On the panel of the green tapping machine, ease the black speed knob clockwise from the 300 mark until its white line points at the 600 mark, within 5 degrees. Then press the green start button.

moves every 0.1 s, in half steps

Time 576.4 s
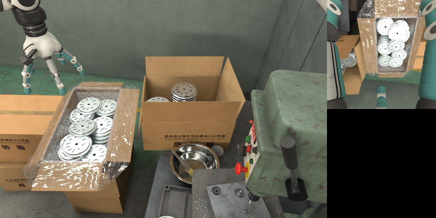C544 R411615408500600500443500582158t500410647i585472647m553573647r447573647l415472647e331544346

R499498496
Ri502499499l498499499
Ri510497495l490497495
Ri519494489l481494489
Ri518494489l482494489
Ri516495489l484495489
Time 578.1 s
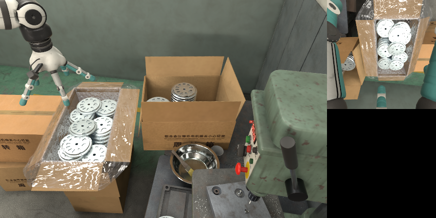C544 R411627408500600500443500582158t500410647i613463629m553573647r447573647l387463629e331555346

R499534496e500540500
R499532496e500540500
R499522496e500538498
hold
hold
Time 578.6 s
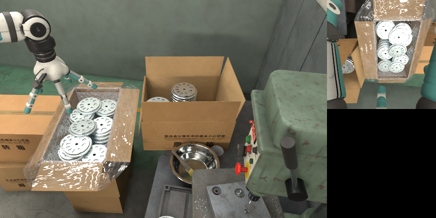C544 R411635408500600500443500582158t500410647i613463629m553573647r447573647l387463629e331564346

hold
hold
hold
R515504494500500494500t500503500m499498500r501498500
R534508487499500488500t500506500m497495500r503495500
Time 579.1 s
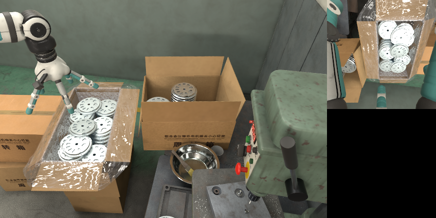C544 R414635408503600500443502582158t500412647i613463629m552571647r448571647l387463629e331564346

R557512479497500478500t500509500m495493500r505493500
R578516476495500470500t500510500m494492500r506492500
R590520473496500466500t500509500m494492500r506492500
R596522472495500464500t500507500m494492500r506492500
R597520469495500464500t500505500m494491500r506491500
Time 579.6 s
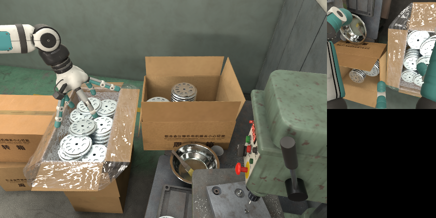C544 R438641401531595494447522582130t500426647i613463629m543559647r457559647l387463629e335565347

R597522469495500462500t500505500m493491500r506491500
R598522471495500462500t500506500m493491500r507491500
R598522471495500462500t500507500m493491500r507491500
R598522471495498462500t500508500m494491500r507491500
R597522469495498462500t500508500m494491500r507491500
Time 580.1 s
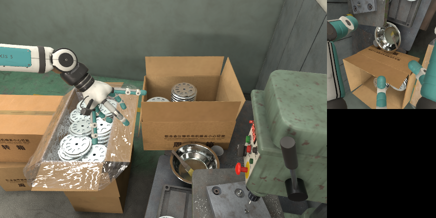C544 R466647393561579490457543579101t500436647i613463629m533545647r467545647l387463629e342567350

R597522469494500460500t500508500m493491500r507491500
R597522469495500462500t500508500m493491500r507491500
R594522472495500464500t500508500m493490500r507491500
R590522473495500464500t500509500m493490500r507490500
R587520476495500464500t500510500m493490500r507490500
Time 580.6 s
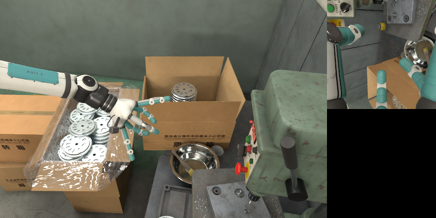C544 R493653385583554485475559576070t500449647i613463629m523531647r477532647l387463629e356574354

R586518474496500466500t500511500m493491500r507490500
R589520475496498466500t500511499m493491499r507490499
R594522474495498464500t500511499m496495499r504495499
R598524473495500462500t500511500m496495500r503495500
R600524471495500462500t500511500m498497500
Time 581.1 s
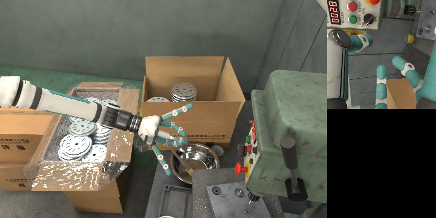C544 R519659378596524484495569572041t500467647i613463629m515521647r484521647l387463629e375588357

R592522473495500464500t500511500
R580518475496500468500t500508497i499500501m495493497r505493497l501500501
R561512480497498474500t500501500i500500499m500499500r501500500l500500499
R542506487497498480500t500501501
R523502492499500488500t500505498i499501501m498497498r502497498l501500501
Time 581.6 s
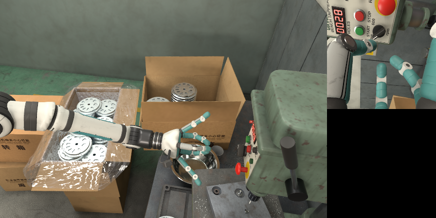C544 R537663373599501484511571570031t500475646i610464632m514518646r487519647l390464632e391608357

R507500496t500500501i502500498m501502500r499501500l498500498
R500496498t500499501i502499498
Rl497499497
Rm501501501l496499496
Ri504499496l496499496
Rl496499496
R498496499l498499498
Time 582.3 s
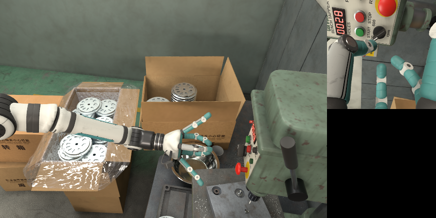C544 R538663372599500484511570570033t500475647i610464632m514520647r486519646l389464631e392610357

Ri503499498
Rl497499497
Ri503499497
hold
R501496498
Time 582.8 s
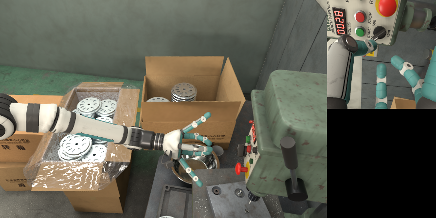C544 R538663372599500484511570570033t500475647i613463629m514520647r486519646l389464631e392610357

R520496497500498500500
R542496495500496500500
R563496494500494500500
R570494492500494498500
R564494492500494498500
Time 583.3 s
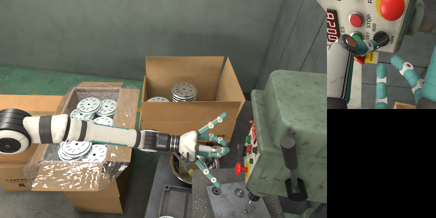C544 R553662371599500487509571570033t500475647i613463629m514520647r486519646l389464631e398623356

R554496494t500502500m499499500r501499500l498499498
R540496494500498500500t500506500m497496500r503496500
R527496493
R517496496t500506500m497496500r503496500
R510498498t500506500m497496500r503496500
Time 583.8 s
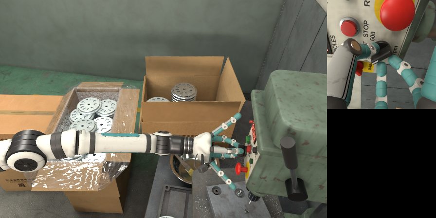C544 R563662370599500489508571570021t500482647i613463629m511516647r489515647l387463629e402642354

Rt500506500m497496500r503496500
Rt500506500m497496500r503496500
Rt500506500m497496500r503496500
Rt500506500m497496500r503496500
Rt500501499r500499499
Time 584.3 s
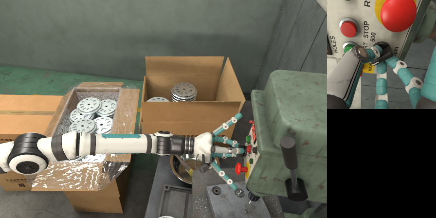C544 R563662370599500489508571570010t500488648i613463629m508511648r492511648l387463629e402645354

Rt500514491i497501502m493490493r507490493l502501501
R496498499508500500500t500526480i494502505m487481484r513481484l504501504
R496498499520500497500t500533472i494502505m483476477r517475478l507502506
R496498499536500497500i494502505l507502506
R494498500557498496500t500531474i494502505l507502505
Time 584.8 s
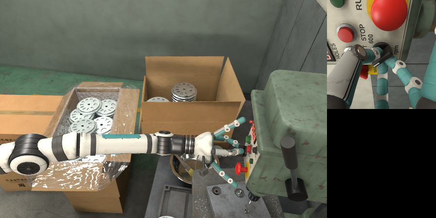C544 R564661370599500489509554584006t500490646i606466635m507509646r496511646l395466636e403646354

R494498500570500492500i494502505r514475480l506502504
R494500500579500492500i494502504r512474479l505502503
R494500500582500491500i494502504r511474480l506502504
R494500500583500493500i493502504m481478478l507502504
R494500501583500493500i493502504r510473479l506502504
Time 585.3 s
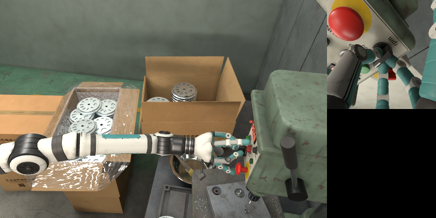C544 R564661369599500489511481598006t500491646i596469641m508509646r496511646l405469642e403646354

R494500501583500493500i493502504
R494500501577498493500i494502503l503501501
R494500501566498493500
R494500501552500495500
R494500501538500496500t501531475r510473479l502501501
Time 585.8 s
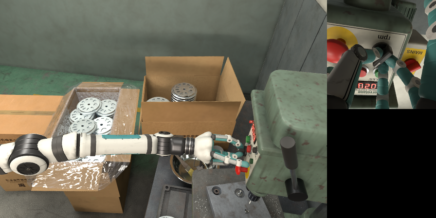C544 R564661369599499489508428569006t500491646i590471645m508509646r496511646l409470644e403646354

R495500503522498498500
hold
R494498501502500501500
hold
Rt501531475m483477478r510473479
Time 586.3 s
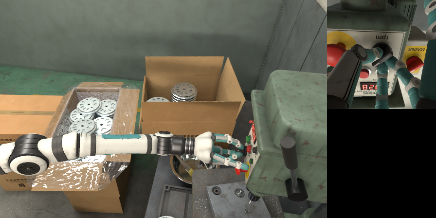C544 R564661369599500488507423564006t500491646i590471645m507509646r495510646l410471645e403646354

R494498501500498500500
hold
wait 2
Rt501517489m491487490r506486491
Rt500501500m500499500r500499500
Rt500499500m500501500r499500500
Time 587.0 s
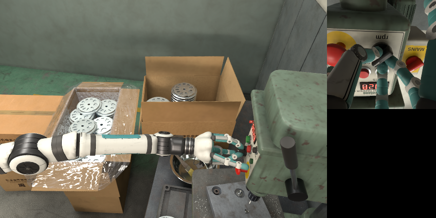C544 R563661369599500489507423564008t500489647i590471645m507510647r494511646l410471645e403646354

Rr499500500
Rt500500499m500500499r500500499
Rt500500499m501501499r500500499
R496498499t500496499i502500499m503503500r498504499l498500499
Rt500490499i512496493m505506500r494507500l488496493
Rt500490499i516495491m505506500r493508500l485495491
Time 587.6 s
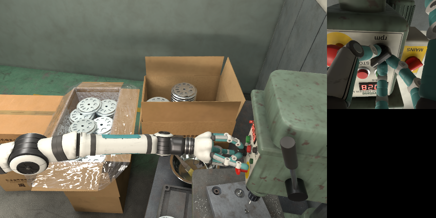C544 R563662370599500489507423564018t500483646i593470643m510513646r491515645l407470644e403646354

Rt500494500i515495490m503505500r495504501l485495490
Rt500498501i512496491r498501501l488496491
Ri505498496l491497493
R489496499i507498494l494498495
R480498501i504499496
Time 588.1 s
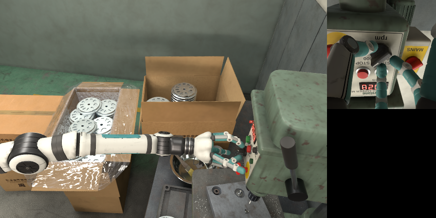C544 R563662370599500489507423564029t500477647i610464632m513518646r487519647l388464630e402644354

R472492503
R466484504500496500500l499499499
R468472504500492500500
R476460504500490500500i502499498
R486456502500488500500l499500499
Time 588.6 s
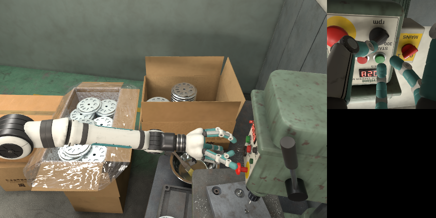C544 R556656371600500495503423564029t500477647i609465633m513518646r487519647l388463629e399624353

R496458501500488500500
R502464500500490502500i504499496
R503474497500492500500
R503484497
R500494498500498500500i502499498
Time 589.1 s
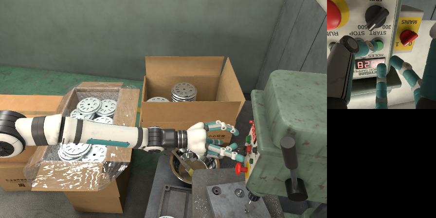C544 R557649372600500503498423564029t500477647i610465632m513518646r487519647l389464631e398620351

hold
R498496499
Ri504499496
hold
Rt500503500i500501500m500500501r500500501l501501501
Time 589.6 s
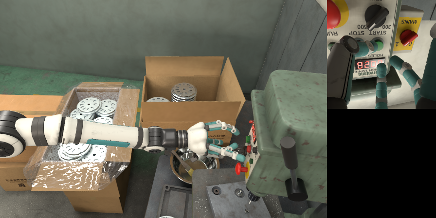C544 R557649372600500503498423564029t500477647i610464632m513518646r487519647l389464631e398620351

Rt500514499i482507513m498497501r501500503l516507512
Rt500532493i453518524m505507508r497507508l552521525
Rt500539487i434525521m504506509r498506508l566527522
Rt500534484i444521511m500501505r502500504l560525511
Rt500519489i466513502m497497502r504497500l532513501
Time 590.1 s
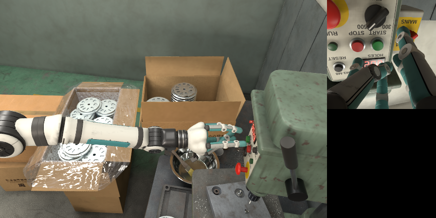C544 R557649372600500503498423564035t500521634i541491658m516523655r485524655l460494658e398620351

Ri484506499m497496500r503497500l515506499
Rt500501499i493502499m498497499r502498499
Rt500494505i488503493m496494492r506491491l512502493
Rt500489508i491500478m496493476r501495476l509498478
Rt500479513i498497458m501500460r496502461l503495458
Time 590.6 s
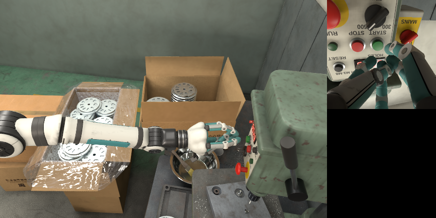C544 R557649372600500503498423564019t500521634i516497643m510512641r489513640l483498643e398620351

Rt500477514i507495462m506508462r494507466l494493463
Rt500480513m504510475
Rt500491505m501504488
Rt500498500i504498497m502504497r498503497l496499497
Rt500499500i502499496r499502496l498500496
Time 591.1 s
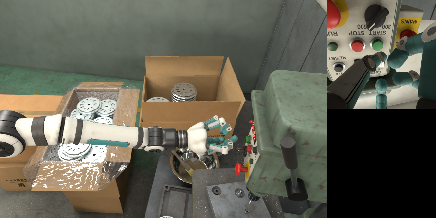C544 R557649372600500503498423564018t500501646i525492611m515520608r485521612l476492612e398620351

R500496500i501499497
R506496499
R514498497
R521498495
R524496496
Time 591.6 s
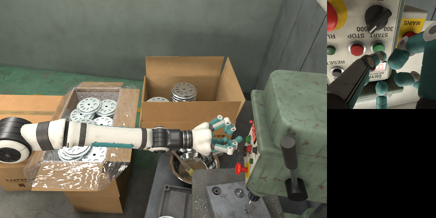C544 R561648371600500503498423564020t500500647i526492608m516522608r484522608l474492608e400625350

R519498495
R514498497
R509496496
R505496497
R505496497
